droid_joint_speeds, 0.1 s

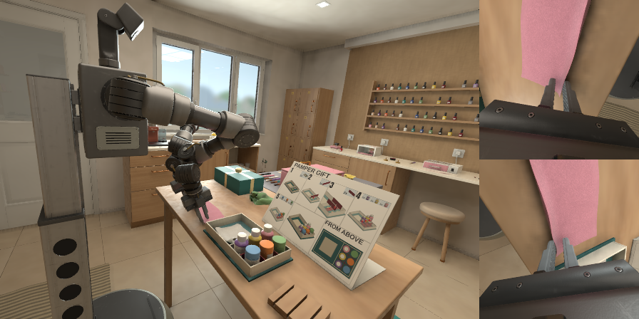R joints 82 10 -140 136 -75 -57 137, 336 -213 23, 34 -3 -94, 94 -8 34, 16. L joints 81 -19 -123 109 -75 -34 126, 354 -35 25, 34 -4 -94, -94 8 -34, 16. Torso joints 807. Base. Camera -50 -936 466, 59 78 -22, 80 -59 8

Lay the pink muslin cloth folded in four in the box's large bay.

[0.02, 0.12, 0.13, -0.03, 0.12, 0.18, -0.29, 0.71, 0.03, 0.02, 0.06, -0.03, 0.00, 0.13, -0.08, 0.71, 0.000, 0.000, 0.000, 0.00]
